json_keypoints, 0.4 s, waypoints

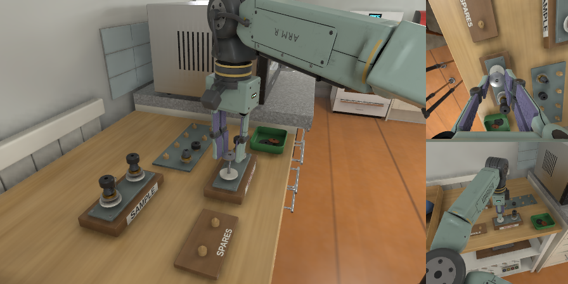R 705 79 95, 0 0 -100, 95 -31 0, 30. Camera 620 544 369, 22 -85 -48, -97 -26 1
{"arm": {"points": [705.6, 78.9, 215.5, 681.3, 86.5, 95.6, 729.0, 71.2, 95.4]}}

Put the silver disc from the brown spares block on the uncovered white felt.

{"arm": {"points": [706.1, 79.4, 193.2, 684.7, 86.2, 73.3, 726.7, 72.6, 73.1]}}
